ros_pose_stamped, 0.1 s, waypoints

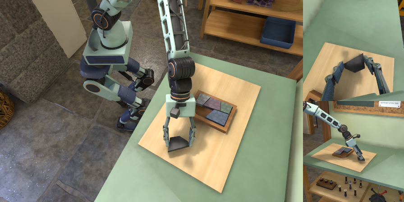R 364 -534 73, 2 -53 -85, -100 -3 0, 74. Base. Camera 323 -768 731, -10 53 -85, 100 6 -7
pose: {position: {x: 0.3639, y: -0.5339, z: 0.0726}, orientation: {x: 0.691, y: -0.668, z: 0.199, w: 0.192}}
gripper: {position: 0.0738}
base: {forward: 0.0000, left: 0.0000, turn_left: 0.000}

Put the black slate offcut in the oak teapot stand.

pose: {position: {x: 0.3719, y: -0.5213, z: 0.0951}, orientation: {x: 0.761, y: -0.603, z: 0.164, w: 0.171}}
gripper: {position: 0.0596}
base: {forward: 0.0005, left: 0.0004, turn_left: 0.000}
